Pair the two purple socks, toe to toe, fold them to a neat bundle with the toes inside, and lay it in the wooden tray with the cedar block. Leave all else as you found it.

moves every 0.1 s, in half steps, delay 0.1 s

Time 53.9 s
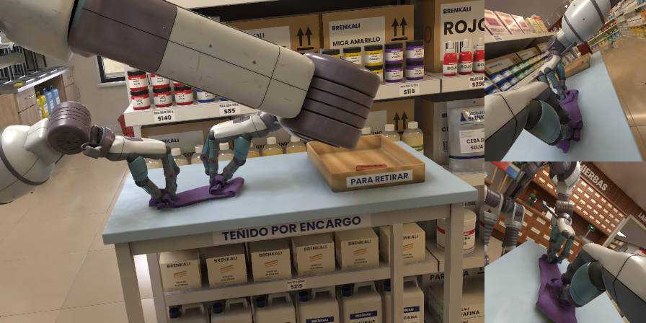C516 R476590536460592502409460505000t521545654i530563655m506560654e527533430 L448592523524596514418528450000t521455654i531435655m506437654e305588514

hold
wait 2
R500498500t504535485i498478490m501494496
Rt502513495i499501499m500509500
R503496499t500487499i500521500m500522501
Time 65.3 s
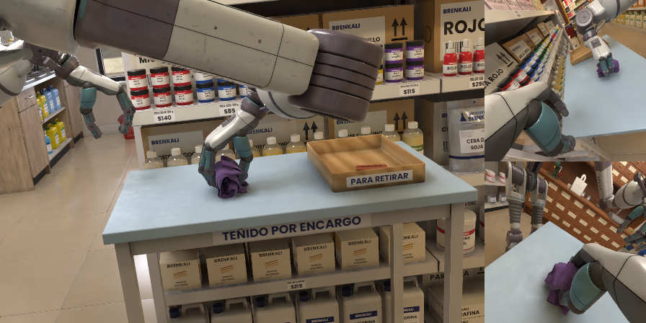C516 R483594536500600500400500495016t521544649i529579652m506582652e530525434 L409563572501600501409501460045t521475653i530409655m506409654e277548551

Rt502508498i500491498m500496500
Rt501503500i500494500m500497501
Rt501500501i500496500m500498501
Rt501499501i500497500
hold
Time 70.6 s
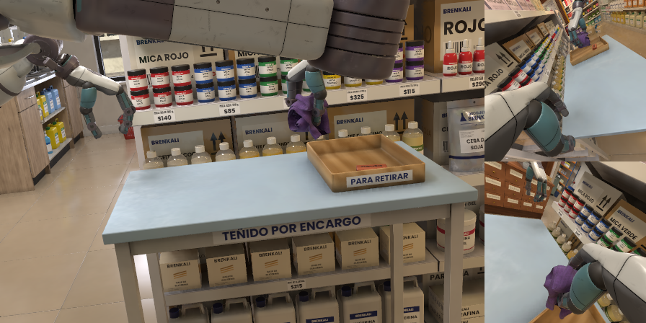C516 R537564555500600500444500583024t521534653i530580655m505580654e536509425 L409563572501600501409501460045t521475653i530409655m506409654e277548551

R569502525501538498500e502488508
R569502525501538498500
R566502525501538498500
R566510525501538498500
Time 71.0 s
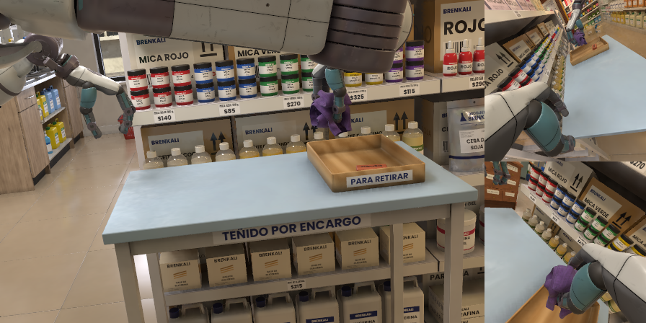C516 R550564559499600500465500594024t521534653i530579655m505580654e536508427 L409563572501600501409501460045t521475653i530409655m506409654e277548551

R562528524501536498500
R555550520499530497500
R534574512499520497500
R515588506e490528510
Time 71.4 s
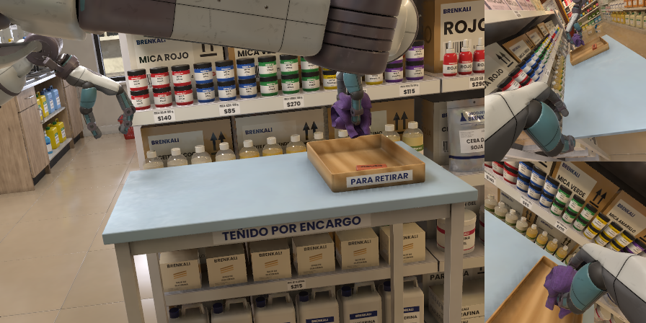C516 R564571565499600499492500600024t521535653i530579655m505580654e535511432 L409563572500600501409501460045t521475653i530409655m506409654e277548551

R502590501501502498500e490530506
R498578499e490530506
R498562499e491526504
R500540500501500498500
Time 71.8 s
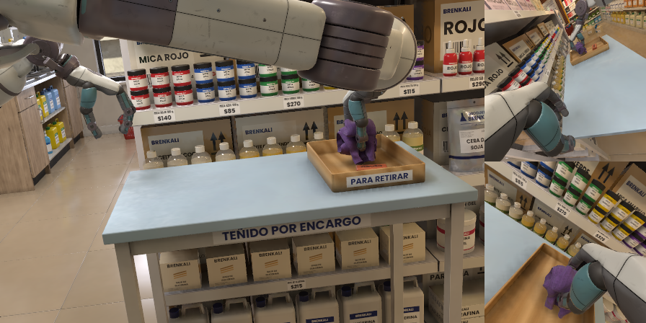C516 R565587565500600500494500600024t521535653i530579655m505580654e533516434 L409563572500600501409501460045t521475653i530409655m506409654e277548551

R500522500
hold
hold
hold
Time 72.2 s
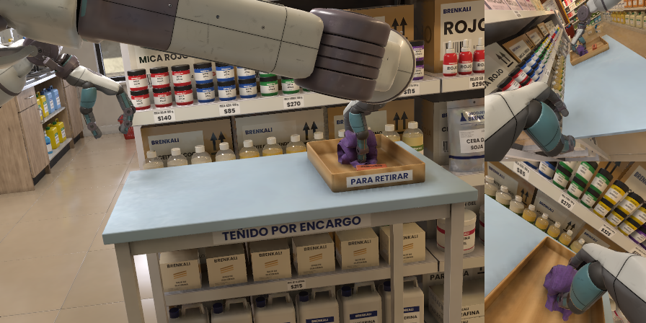C516 R565592565500600500494500600024t521535653i530579655m505580654e532518434 L409563572501600501409501460045t521475653i530409655m506409654e277548551

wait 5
Rt501498501i500502500m500503501
Rt500485501i500516501m500516501
Rt500472501i500530501m500529501
Rt500471499i500531499m501523500
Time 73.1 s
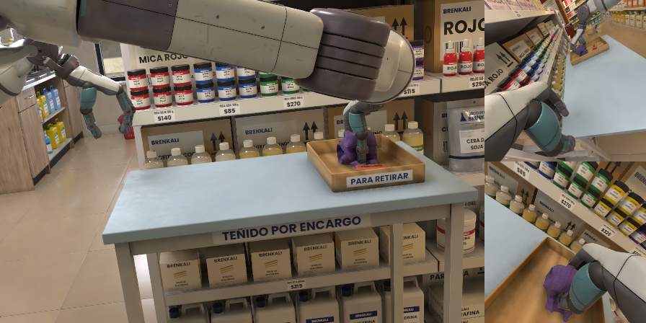C516 R565592565500600500494500600034t521530654i530585656m505585655e532518434 L409563572501600501409501460045t521475653i530409655m506409654e277548551

Rm500519499
Rm500510499
hold
hold
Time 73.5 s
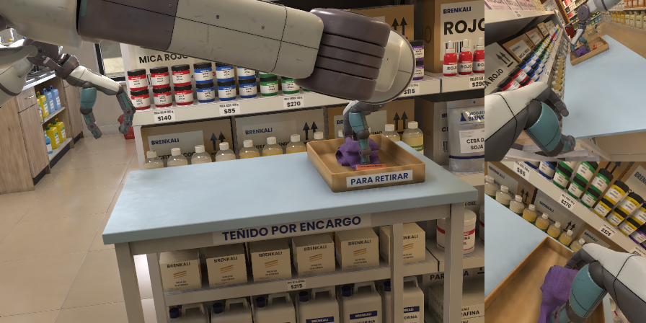C516 R565592565500600500494500600091t521502653i530615655m506613655e532518434 L409563572501600501409501460045t521475653i530409655m506409654e277548551

hold
hold
R499492502
R497476501
R498456499
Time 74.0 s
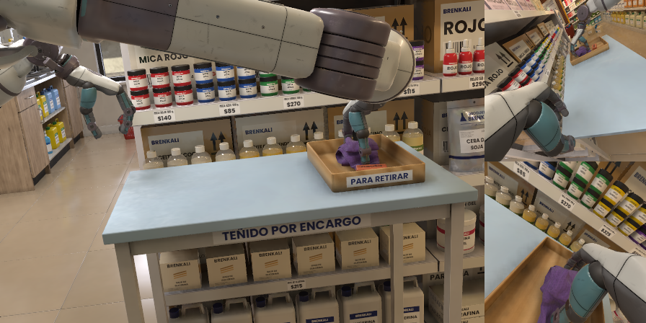C516 R565591565500600500494500600094t521501653i530615655m506615655e532518434 L409563572500600501409501460045t521475653i530409655m506409654e277548551

R500436500
R500424500
R500422500e511464492
R497430501
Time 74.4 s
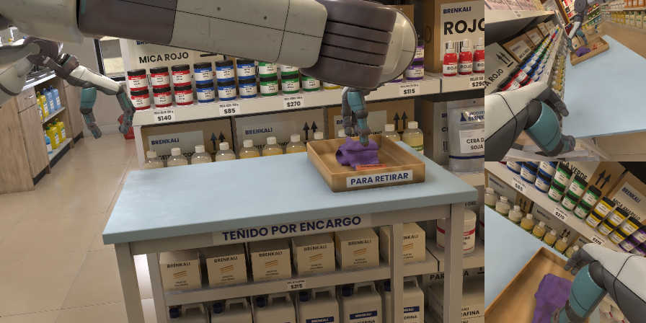C516 R564578565501600500494500600094t521501653i530615655m506615655e534513433 L409563572501600501409501460045t521475653i530409655m506409654e277548551

R499446502
R500470500499500502500
R501488498
hold
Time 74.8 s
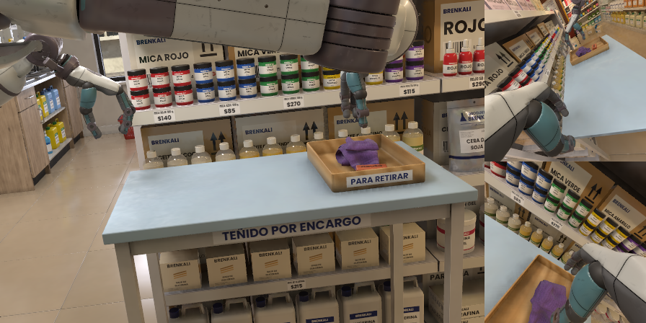C516 R564568565500600500494500600094t521501653i530615655m506615655e535508432 L409563572501600501409501460045t521475653i530409655m506409654e277548551

hold
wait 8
Rt500505500i500497500m500497500
Rt500509500i500493500m500494500
Rt500511500i500490500m500491500
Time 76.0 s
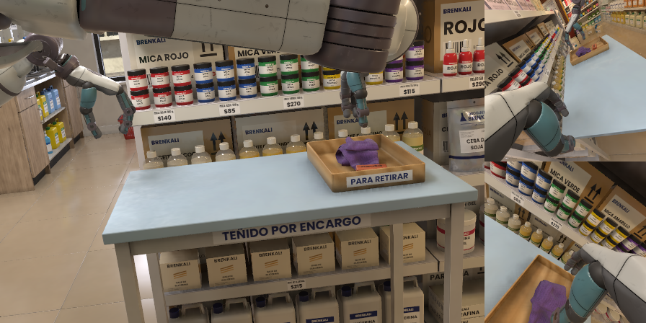C516 R564568565500600500494500600086t521505653i530612655m506612655e535508432 L409563572501600501409501460045t521475653i530409655m506409654e277548551

Rt500511500i500489500m500489500
Rt500511500i500489500m500489500
Rt500511500i500490500m500489500
Rt500510500i500490500m500489500
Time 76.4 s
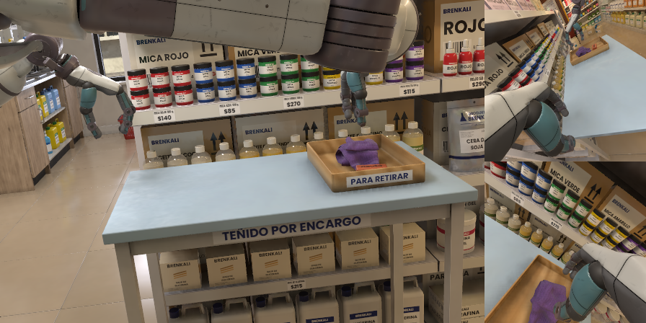C516 R564568565500600500494500600062t521517653i530600655m506600655e535508432 L409563572501600501409501460045t521475653i530409655m506409654e277548551

Rt500504500i500495500m500498499
Rt500497500i500499500m500499500
Rt500499500i500498500m500498500
Rt500499500i500499500m500500501
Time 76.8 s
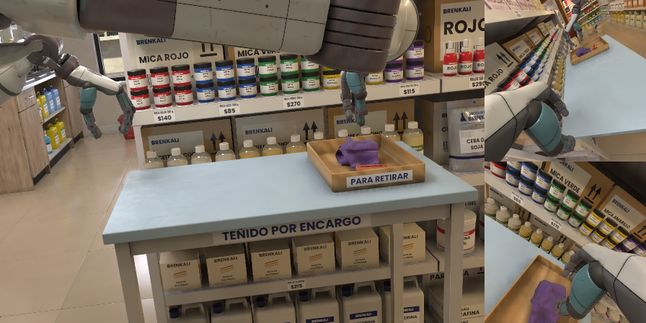C516 R564568565500600500494500600051t521522653i530593655m506594654e535508432 L409563572501600501409501460045t521475653i530409655m506409654e277548551

Rt501515498i499490499m500496499
Rt500501500i500499500m500498500
Rt500499501i499500500m500499500
R502508501t500496501i500504500m500500501
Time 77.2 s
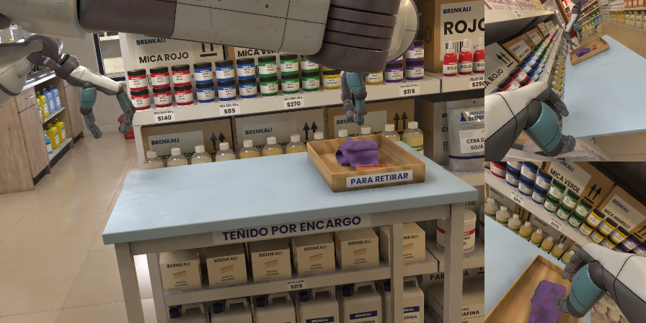C516 R564568565500600500494500600041t521527653i530588654m506591654e535508432 L409563572501600501409501460045t521475653i530409655m506409654e277548551

R502524501
R500544500
R499560502m500500499
R501564503
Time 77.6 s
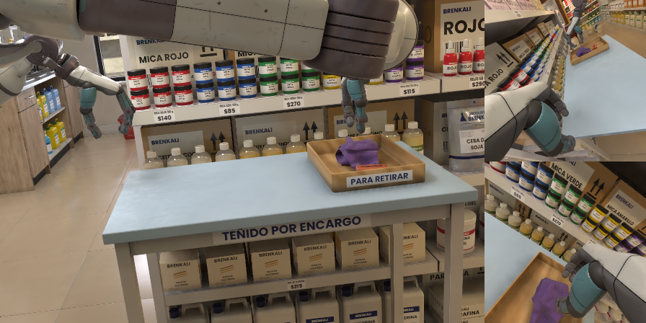C516 R564574565500600500494500600045t521525653i530591654m506591655e535510432 L409563572501600501409501460045t521475653i530409655m506409654e277548551

R502556501e494518506
R500548500e495512504
R500540500
hold
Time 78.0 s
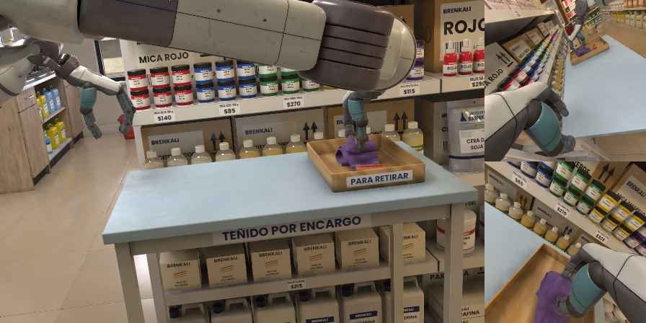C516 R565586565500600500494500600045t522525653i530591654m506591654e533515434 L409563572500600501409501460045t521475653i530409655m506409654e277548551

R498492499
R500456500
R500430500
R501424498
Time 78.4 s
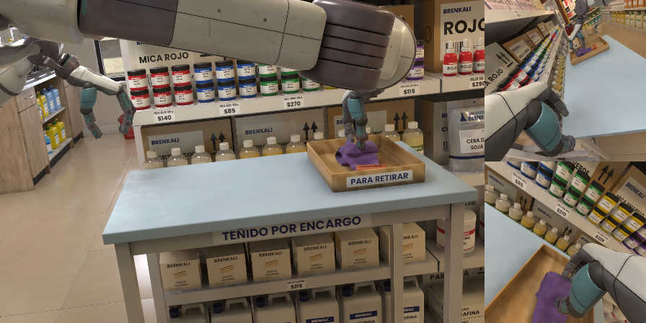C516 R564582565500600500494500600045t522525653i530591654m506591654e534515433 L410563572501600501409501460045t521475653i530409655m506409654e277548551

R500436500
R500458500
hold
R500496500
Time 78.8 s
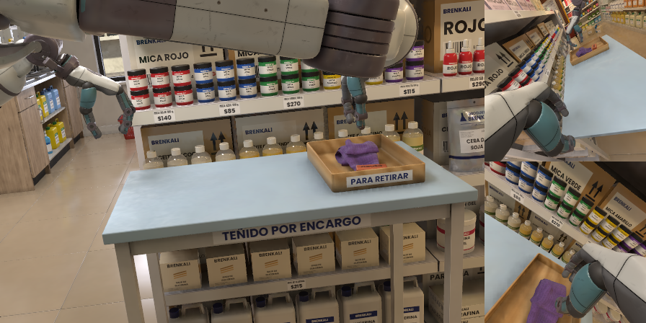C516 R564570565500600500494500600045t522525653i530591654m506591654e535510432 L409563572501600501409501460045t521475653i530409655m506409654e277548551

hold
hold
R499506502494500499500
R497514505487500499500
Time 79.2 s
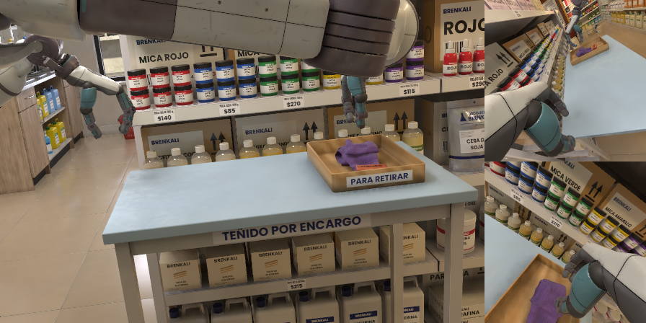C516 R564570565500600500494500600045t522525653i530591654m506591654e535510432 L409563572501600501409501460045t521475653i530409655m506409654e277548551

R494522510478500499500e492488551
R494528515471500498500e487486568
R493530517467500498500e482488582
R493532512467500498500e477492581
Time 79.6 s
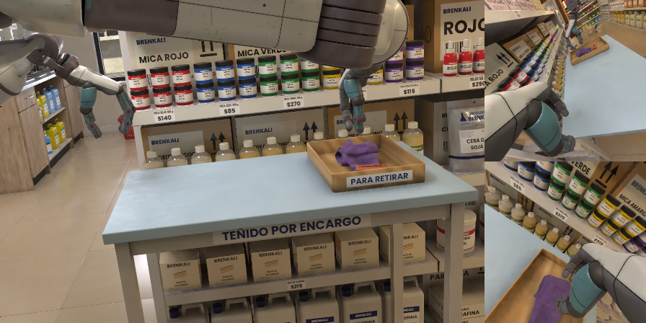C516 R563575567501599483494517598045t522525653i530591654m506591654e533508442 L409563572500600501409501460045t521475653i530409655m506409654e277548551

R496526500474500497500
R500514488483500497500
R500510475489500499500
R500502470
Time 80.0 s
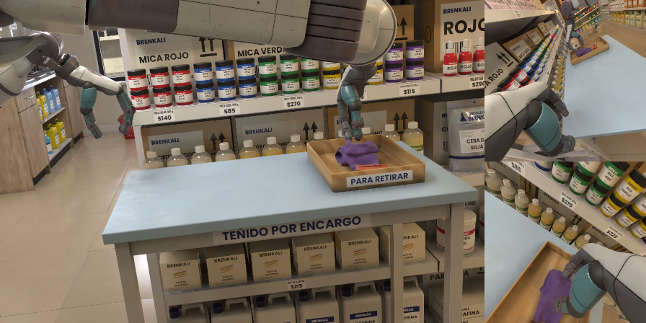C516 R563580565502594466494534594045t522525653i530591654m506591654e530507453 L409563572500600501409501460045t521475653i530409655m506409654e277548551

R501498469
R501500469
R501500469
R501498469
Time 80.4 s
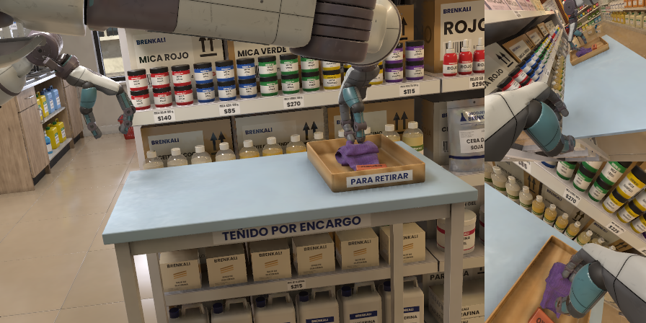C516 R563579559502594466494534594045t522525653i530591654m506591654e532507448 L409563572501600501409501460045t521475653i530409655m506409654e277548551

R501498469
R501500469
R502504467
R502508467
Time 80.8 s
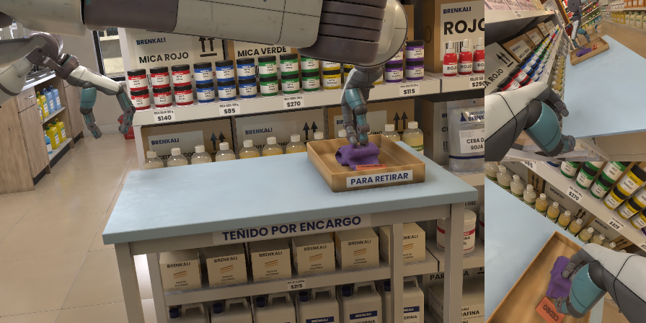C516 R563579552502594466495534594045t522525653i530591654m506591654e534507440 L409563572501600501409501460045t521475653i530409655m506409654e277548551

R502510467
R501512466
R502510467e508494465
R502508467502500501500
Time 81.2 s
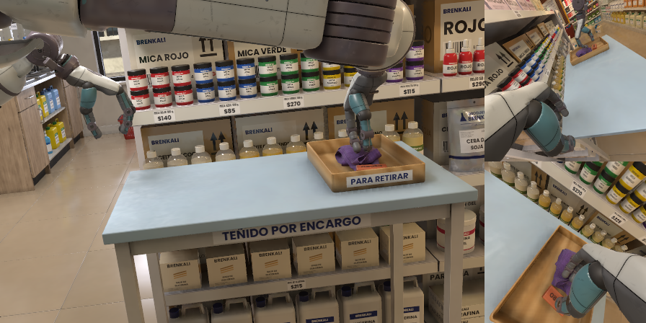C516 R564582545502594466495534594045t522525653i530591654m506591654e535507433 L409563572501600501409501460045t521475653i530409655m506409654e277548551

R502494467506500501500
R501474469513500501500
R501452473520500502500
R501440478524500502500
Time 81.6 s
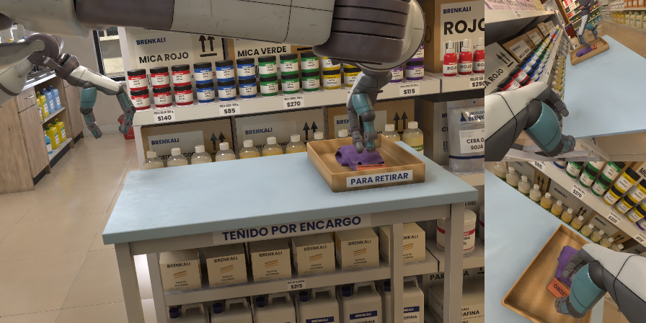C516 R564579539502596472494528596045t522525653i530591654m506591654e537505423 L409563572501600501409501460045t521475653i530409655m506409654e277548551

R500444484521500503500
R500458488517500503500
R500478496
hold
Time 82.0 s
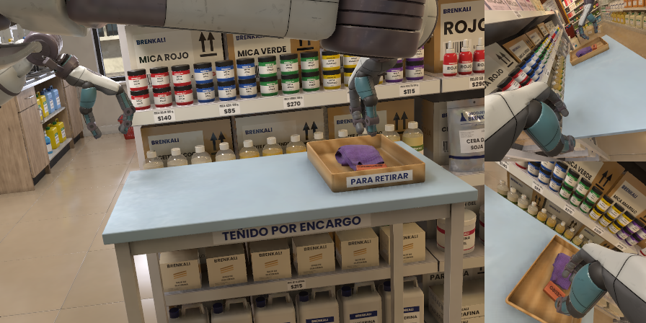C516 R564568536501599486494514599045t522525653i530591654m506591654e538502410 L409563572501600501409501460045t521475653i530409655m506409654e277548551

hold
R500502500500500500500
R500500500
R499500497t500498500i500502500m500502500
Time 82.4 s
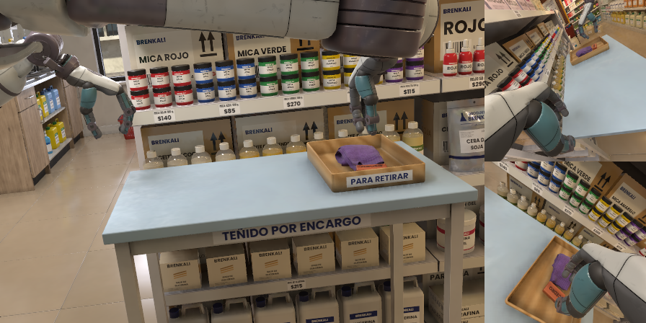C516 R564568536501599486494514599045t522525653i530591654m506591654e538502410 L409563572501600501409501460045t521475653i530409655m506409654e277548551

R488496489502500501500t500494500i500506500m500506500
R472492475t500491500i500509500m500509500
R453486458504500500500t500489500i500510500m500510500e498478437
R438482443507500499500t500489500i500510500m500510500e496470417
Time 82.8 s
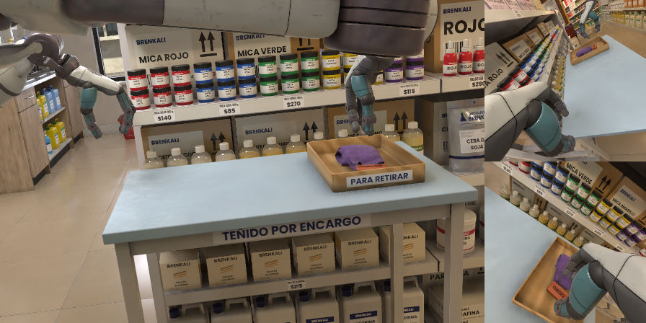C516 R560567533501599487494513599059t521518653i530598654m506599654e538502406 L410563572501600501409501460045t521475653i530409655m506409654e277548551

R428478432509500500500t500489500i500510500m500511500
R423478429508500502500t500492500i500507500
R423476429510500503500m500504500
R422478431508500502500
